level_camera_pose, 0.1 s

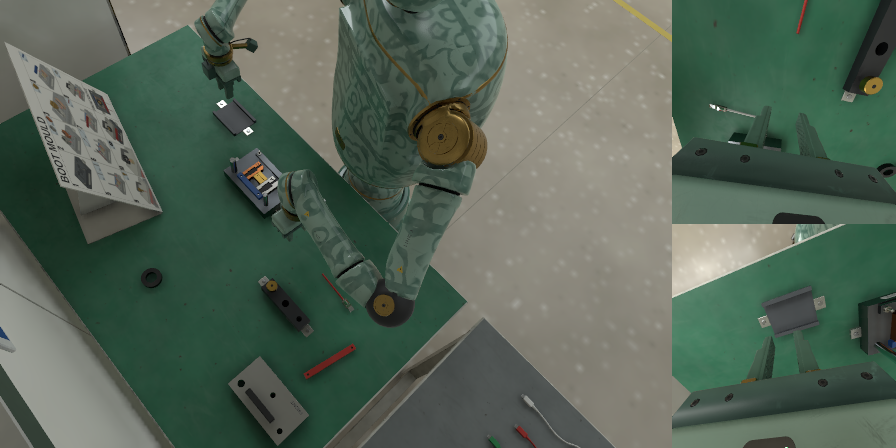R -193 1049 869, 1 100 1, 60 0 -80, 28. L 11 1071 472, 0 100 0, -76 1 -65, 36. Base. Camera 1162, 9 90 42, 99 -10 0
R452762467501600501560500420028 L503768368500600500424501435036 B500500500

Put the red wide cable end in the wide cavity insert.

L513772356501600500424501435036
